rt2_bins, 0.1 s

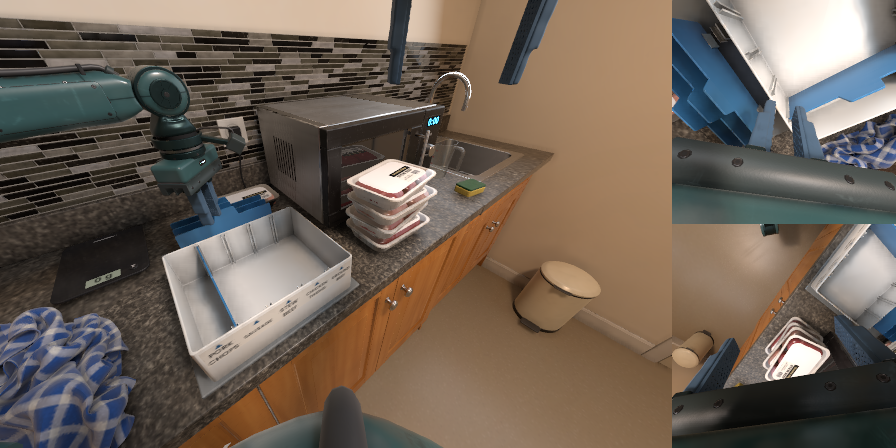R 401 -114 1314, 0 0 -100, 0 100 0, 110. L 475 257 1078, 1 -1 -100, -100 1 -1, 21. Base. Head 1 37. Camera 117 2 1325, 80 2 -60, 2 -100 0

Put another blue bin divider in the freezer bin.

0 128 128 128 128 128 128 0 138 131 128 128 129 149 207 128 128 128 128 128
